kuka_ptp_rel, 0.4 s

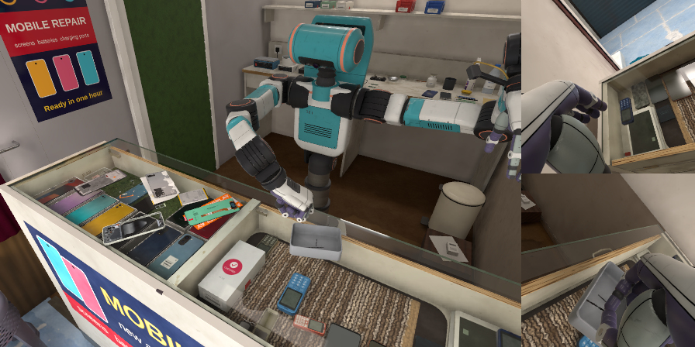R joints 95 -4 -80 42 117 -84 -69, 568 144 1019, 0 -2 -100, -42 91 -2, 0, tips 17 41 104, 20 50 101, 7 33 70, -8 29 64, -17 31 57. L joints 124 84 -75 97 79 -102 26, 421 520 1241, 0 0 -100, -94 -34 0, 93, tips 15 10 122, 21 -103 119, 4 -105 123, -13 -106 119, -28 -102 98. Torso joints 374. Camera 1127 380 1550, -72 -44 -54, -52 85 0

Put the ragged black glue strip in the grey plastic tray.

R: PTP_REL {A1 -0.90, A2 -8.44, A3 0.86, A4 -10.06, A5 -1.84, A6 2.49, A7 0.14}
R: GRIP(0.3)
